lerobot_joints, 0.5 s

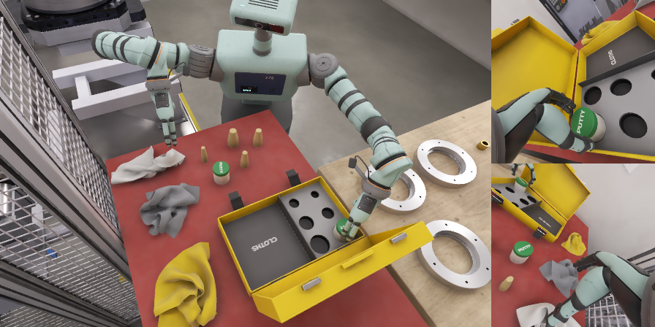R joints 125 97 -75 119 -109 92 -165, 487 -250 182, -1 0 -100, 98 22 0, 81, tips 13 -10 103, 18 89 104, 3 90 105. L joints 84 50 -23 68 97 -103 29, 701 251 80, 0 0 -100, -89 45 0, 59, tips 13 -4 105, 18 -75 105, 3 -75 106. Torso joints 134. Base. Camera 1039 -32 792, -59 0 -81, -5 100 3
{"right_j1.pos": 125.3, "right_j2.pos": 96.5, "right_j3.pos": -74.6, "right_j4.pos": 119.4, "right_j5.pos": -108.5, "right_j6.pos": 91.7, "right_j7.pos": -165.3, "right_grip.pos": 100, "right_thumb_x.pos": 12.6, "right_thumb_y.pos": -10.4, "right_thumb_z.pos": 103.3, "right_index_x.pos": 17.8, "right_index_y.pos": 89.0, "right_index_z.pos": 104.3, "right_middle_x.pos": 3.4, "right_middle_y.pos": 89.6, "right_middle_z.pos": 105.3, "left_j1.pos": 84.0, "left_j2.pos": 49.9, "left_j3.pos": -22.8, "left_j4.pos": 68.2, "left_j5.pos": 97.2, "left_j6.pos": -103.4, "left_j7.pos": 29.4, "left_grip.pos": 73, "left_thumb_x.pos": 12.7, "left_thumb_y.pos": -3.6, "left_thumb_z.pos": 104.8, "left_index_x.pos": 17.6, "left_index_y.pos": -74.7, "left_index_z.pos": 105.4, "left_middle_x.pos": 3.3, "left_middle_y.pos": -75.1, "left_middle_z.pos": 105.7, "t1.pos": 134.2, "forward.pos": 0.0, "left.pos": 0.0, "turn_left.pos": 0.0}

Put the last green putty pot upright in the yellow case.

{"right_j1.pos": 125.3, "right_j2.pos": 96.5, "right_j3.pos": -74.6, "right_j4.pos": 119.3, "right_j5.pos": -108.5, "right_j6.pos": 91.7, "right_j7.pos": -165.3, "right_grip.pos": 100, "right_thumb_x.pos": 12.6, "right_thumb_y.pos": -10.3, "right_thumb_z.pos": 103.3, "right_index_x.pos": 17.8, "right_index_y.pos": 89.0, "right_index_z.pos": 104.3, "right_middle_x.pos": 3.4, "right_middle_y.pos": 89.6, "right_middle_z.pos": 105.3, "left_j1.pos": 87.3, "left_j2.pos": 50.0, "left_j3.pos": -23.1, "left_j4.pos": 66.1, "left_j5.pos": 99.0, "left_j6.pos": -105.9, "left_j7.pos": 30.1, "left_grip.pos": 73, "left_thumb_x.pos": 12.7, "left_thumb_y.pos": -3.4, "left_thumb_z.pos": 104.8, "left_index_x.pos": 17.7, "left_index_y.pos": -74.4, "left_index_z.pos": 105.4, "left_middle_x.pos": 3.4, "left_middle_y.pos": -74.9, "left_middle_z.pos": 105.7, "t1.pos": 134.1, "forward.pos": -0.1, "left.pos": 0.0, "turn_left.pos": 0.0}
